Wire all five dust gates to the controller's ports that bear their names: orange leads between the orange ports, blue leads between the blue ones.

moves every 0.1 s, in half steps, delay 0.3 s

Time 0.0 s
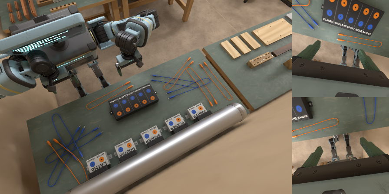C567 R398675338499600500414499449110e331638302 L481672363499600500413499450110e509645430

hold
R500496500e506508495 L500496500e502506494
R500484500e518520486 L499482502e507510485
R500468500e528520484 L499468502e507506481
R500456500e529510489 L500456500498500499500e503492480
R499450502e526500495 L500448500e499478484
R499454502498500499500e520490497 L500452500e496466495
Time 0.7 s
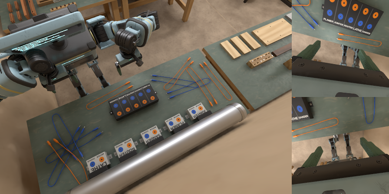C567 R398672338499600500414499449110e333640301 L481669364499600500413499450110e510646429

R500456500e516484499 L500456500e494458501
R498462499e512482501 L500462500e495460504
R500468500e509482502 L500466500e496464502
R500464500e508476503 L499464502e496464502
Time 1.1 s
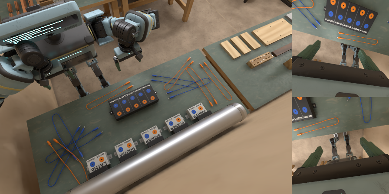C567 R397662338500600499414500449110e339640300 L481658364500600499413499450110e510642426

R500462500e504468505 L499462502e496462502
R500460500e498462506 L500460500e496460502
R500462500e495460506 L501462498e495458504
R501472498e494466505 L501472498e496462505
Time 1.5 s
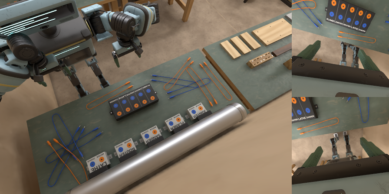C567 R397654338500600499414500449110e341635300 L480650364500600499413499450110e509634426

R500488497502502501500e493480502 L501490498e498476503
R501498496 L501500498502500501500
R501504498502500501500 L501504498
hold
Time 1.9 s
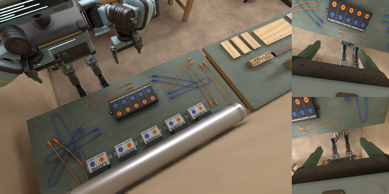C567 R398646338500600499414500449110e340627301 L481643364500600499413499450110e508625427

hold
hold
B501501500
B502504499
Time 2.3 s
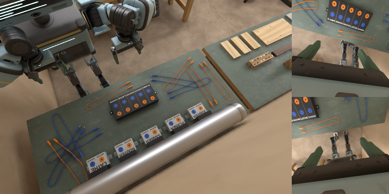C567 R398647338499600500414499450110e339627301 L481643363499600500413499450110e508624427

B505509499
B508514498
B510519497
B512523497
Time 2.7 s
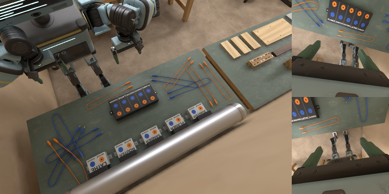C567 R398647338499600500414500450110e340627301 L481643363499600500413499450110e509624427

B515526497
B517529496
B518532495
B519534495
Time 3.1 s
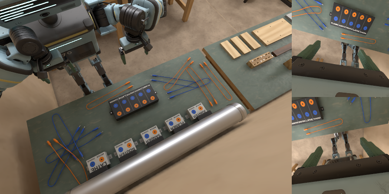C567 R409647338499600500413500450110e351627302 L493643363499600500413499451110e521624426

B520536495
B520537495
B521537494
B521537494
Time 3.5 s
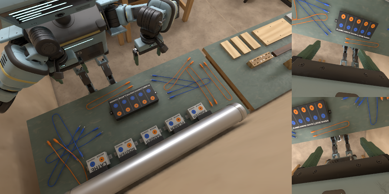C567 R423647338499600500413500452110e362627302 L507643361499600500412499452110e533624424

B520536495
B519535495
B518533495
B517530496
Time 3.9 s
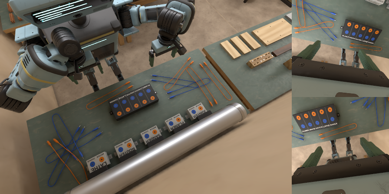C567 R440647337499600500412499453110e378627303 L524643359499600500411499454110e552624422

B515527496
B513524496
B511520497
B509515498
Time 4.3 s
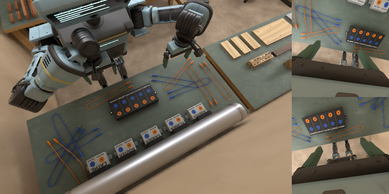C567 R455647336499600500411499454110e393627303 L539643357499600500411499455110e568624419

B506510499
B503506499
hold
hold
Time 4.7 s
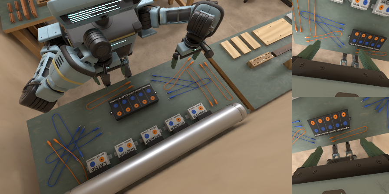C567 R464647336499600500411499455110e402627303 L548643356499600500410499456110e578624418

hold
hold
hold
hold
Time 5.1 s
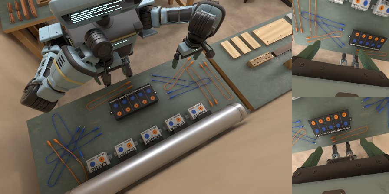C567 R464647336499600500411499455110e404627303 L549643356499600500410499456110e580624417

hold
hold
R495494494498500499462 L507508498498510499497e503500510
R491486483497498498460e476482502 L518518493494522498487e504496521
R477488462492498494460e445472503 L531530489489540494500e507498533
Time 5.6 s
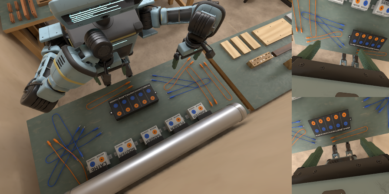C567 R464647336499600500411499455110e404627303 L549643356499600500410499456110e580624417

R462498438486496489500e412474503 L544542486487556490488e512514537
R449516412480494487500e380480508 L551554484485568486500e517534533
R439528395477492484500e364488516 L556558480483574482489e516542535
R433534390475492483500e368518517 L559560480485578481500e515542539
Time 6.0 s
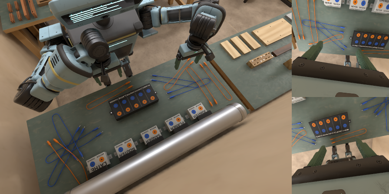C567 R462645331501600497411500454080e398623303 L553647354501600496404500471097e581624422

R432534389474494485500e384544516 L557560481487578477488
R432534389474494485500e393556521 L557558481488576473500
R433536390474492485500 L556558480488574470490
R433536390472492484500 L556558480489574469500
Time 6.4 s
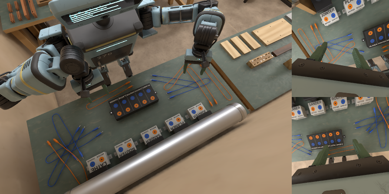C567 R450650310514597482414503449069e370623306 L564659350507598482404511524074e584632429

R432536392473494486500 L557560481491574465495
R434530399474496488477 L559560482491572463500
R442528412476496489500 L558560484493570460500
R459520435482496491500 L556558483495568458500
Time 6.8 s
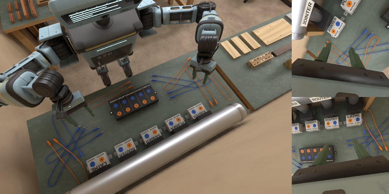C567 R435658286527590465417503444069e348636312 L577672346513593467435533568052e586640437

R473512459489498494500 L556558483494566455500
R487506480 L558560484495566451500
L557560486496564449500
R502500501500500500500 L555558484498562448500
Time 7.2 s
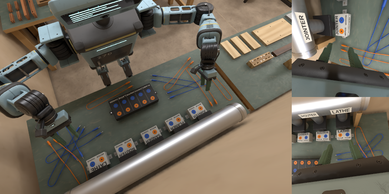C567 R423664267536580452420500441046e335644320 L589685342519587454490549587047e586646444

L557560486499560446500e499510507
L554560486500556444500
L553556488501554443500
L547556488500546447500
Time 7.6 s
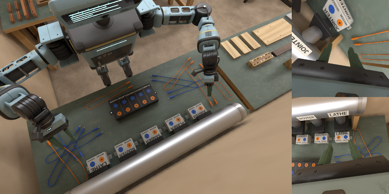C567 R422665265537579451420500440046e333645321 L602698338525577441548544576047e586651448

L540552491500538454500
L525540494502524468500
L512526497501512483500
L506512499501506493500
